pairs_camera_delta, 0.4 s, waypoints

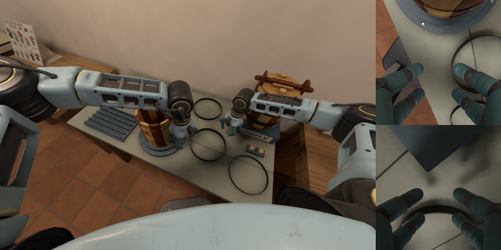R 221 24 677, 0 57 82, 48 72 -50, 35, tips 19 -26 131, 19 26 131, -19 26 131, -19 -26 131. L -21 58 501, 0 58 82, 67 -61 43, 35, tips 19 26 131, 19 -26 131, -19 -26 131, -19 26 131. Base. Head -9 55. Camera 632, 0 -57 -82

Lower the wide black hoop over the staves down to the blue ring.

R: position x=+0 y=+0 z=+0 grip=+1 thumb thumb_x=+0 thumb_y=+0 thumb_z=+0 index index_x=+0 index_y=+0 index_z=+0 middle middle_x=+0 middle_y=+0 middle_z=+0 ring ring_x=+0 ring_y=+0 ring_z=+0 | L: position x=+11 y=+33 z=+54 rotation rx=+0.1 ry=-20.9 rz=-29.7 grip=-1 index index_x=+0 index_y=+0 index_z=+0 middle middle_x=+0 middle_y=+0 middle_z=+0 ring ring_x=+0 ring_y=+0 ring_z=+0 | base forward=+0 left=+0 turn_left=+0.0
